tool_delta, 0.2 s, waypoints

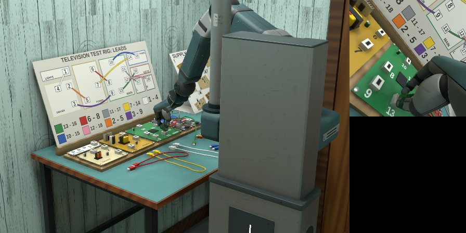R -42 645 1841, 6 98 20, -72 -9 68, 1, tips 15 36 124, 16 59 126, 7 45 62. Base. Camera 698, 0 31 95, 100 0 0

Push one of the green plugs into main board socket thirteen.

R501500509501501501499t502517494i503482493m500500500 B500500500
